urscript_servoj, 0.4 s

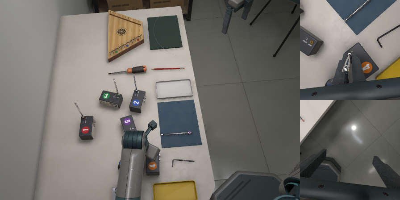R joints 98 38 -83 70 -88 104 -148, 720 -333 213, 0 0 -100, 0 -100 0, 128. L joints 80 68 -79 113 92 -80 156, 545 353 71, 8 -22 -97, -93 -36 0, 10. Torso joints 624. Camera 228 550 1126, 41 -30 -86, -64 -77 -4
servoj([1.7138, 0.6693, -1.4474, 1.2195, -1.5390, 1.8072, -2.5803]) # right
rq_move(0) # right
servoj([1.3926, 1.1843, -1.3845, 1.9780, 1.6140, -1.4001, 2.7198]) # left
rq_move(236) # left
set_torso([0.624])

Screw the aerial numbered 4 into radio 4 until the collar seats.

servoj([1.7130, 0.6672, -1.4480, 1.2156, -1.5396, 1.8067, -2.5823]) # right
servoj([1.4107, 1.0688, -1.4032, 1.7884, 1.7326, -1.5666, 1.7679]) # left
rq_move(254) # left
